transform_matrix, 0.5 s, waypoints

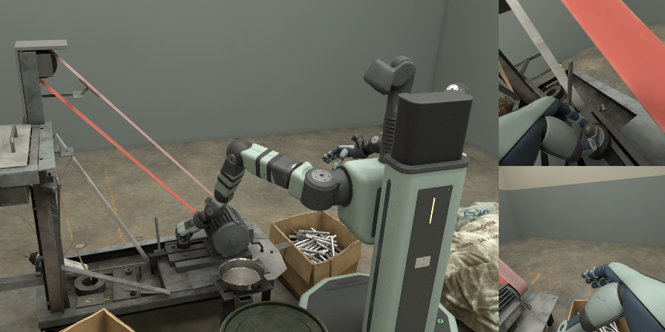R 453 -18 344, 7 76 -65, 99 -10 -1, 81, tips 13 -10 103, 18 89 104, 3 90 105, -11 90 102. L 532 518 66, 43 -1 -90, -5 -100 -1, 11, tips 13 -23 104, 13 -57 106, 6 -38 53, -9 -36 47. Camera -1194 868 1130, 87 -30 -40, -32 -95 3
right matrix: 0.074 0.995 0.068 0.453 0.643 -0.100 0.759 -0.018 0.762 -0.012 -0.647 0.344; gripper: 0.081; thumb: 0.013 -0.010 0.103; index: 0.018 0.089 0.104; middle: 0.003 0.090 0.105; ring: -0.011 0.090 0.102
left matrix: 0.900 -0.054 0.432 0.532 -0.055 -0.998 -0.011 0.518 0.432 -0.014 -0.902 0.066; gripper: 0.011; thumb: 0.013 -0.023 0.104; index: 0.013 -0.057 0.106; middle: 0.006 -0.038 0.053; ring: -0.009 -0.036 0.047

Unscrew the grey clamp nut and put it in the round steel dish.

right matrix: 0.074 0.995 0.069 0.454 0.643 -0.100 0.760 -0.018 0.763 -0.012 -0.647 0.344
left matrix: 0.812 -0.514 0.278 0.533 -0.490 -0.858 -0.156 0.520 0.319 -0.010 -0.948 0.065; gripper: 0.019; thumb: 0.013 -0.018 0.104; index: 0.013 -0.063 0.106; middle: 0.006 -0.037 0.057; ring: -0.009 -0.035 0.051
